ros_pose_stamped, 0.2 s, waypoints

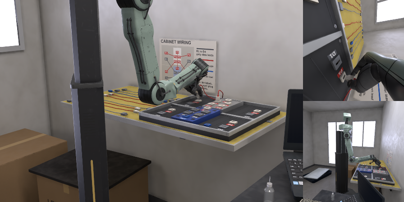R 461 443 68, 57 43 -70, -62 79 -2, 5, tips 20 38 149, 21 72 150, 8 54 75, -14 52 68. Base. Camera -87 -1481 531, 15 96 -24, 99 -16 -2
pose: {position: {x: 0.4614, y: 0.4427, z: 0.0681}, orientation: {x: -0.304, y: 0.870, z: 0.118, w: 0.369}}
gripper: {position: 0.0055}
thumb: {thumb_x: 0.0202, thumb_y: 0.0383, thumb_z: 0.1493}
index: {index_x: 0.0212, index_y: 0.0715, index_z: 0.1503}
middle: {middle_x: 0.0080, middle_y: 0.0543, middle_z: 0.0753}
ring: {ring_x: -0.0136, ring_y: 0.0520, ring_z: 0.0676}
base: {forward: 0.0000, left: 0.0000, turn_left: 0.000}

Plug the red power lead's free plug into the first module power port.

pose: {position: {x: 0.4606, y: 0.4417, z: 0.0627}, orientation: {x: -0.294, y: 0.871, z: 0.141, w: 0.368}}
gripper: {position: 0.0000}
thumb: {thumb_x: 0.0212, thumb_y: 0.0477, thumb_z: 0.1471}
index: {index_x: 0.0225, index_y: 0.0622, index_z: 0.1473}
middle: {middle_x: 0.0079, middle_y: 0.0537, middle_z: 0.0757}
ring: {ring_x: -0.0136, ring_y: 0.0514, ring_z: 0.0675}
base: {forward: 0.0000, left: 0.0000, turn_left: -0.001}
